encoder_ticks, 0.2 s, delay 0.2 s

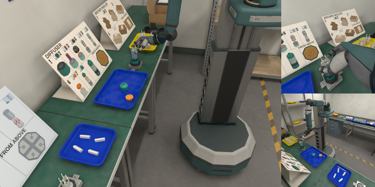R joints 103 75 101 -58 67, -37 -604 113, 41 -71 -57, -86 -50 1, 24, tips 20 20 124, 18 73 125, 6 45 63. Torso joints 833. Base. Camera 1120 -445 758, -76 -9 -65, -8 100 -5
3215,2899,3192,1385,2808,24,20,20,124,18,73,125,6,45,63,833,0,0,2048

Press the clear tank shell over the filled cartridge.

3214,2916,3176,1391,2807,9,19,59,110,20,36,110,6,45,63,832,0,0,2048
